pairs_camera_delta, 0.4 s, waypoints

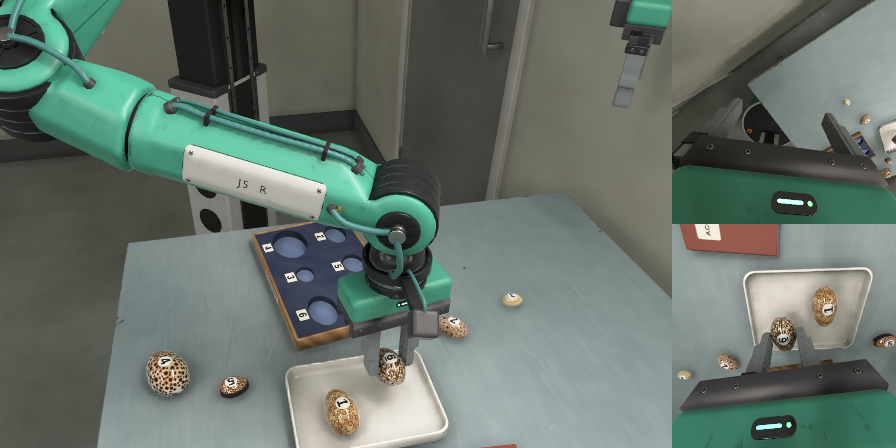R 60 153 655, 0 81 58, -94 20 -28, 33. L 414 -199 809, 0 82 58, -50 50 -71, 110. Camera 1412, 0 -82 -58

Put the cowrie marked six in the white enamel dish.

R: position x=+0 y=+9 z=+8 grip=-7 | L: position x=+0 y=+0 z=+0 rotation rx=-0.1 ry=+0.0 rz=+0.0
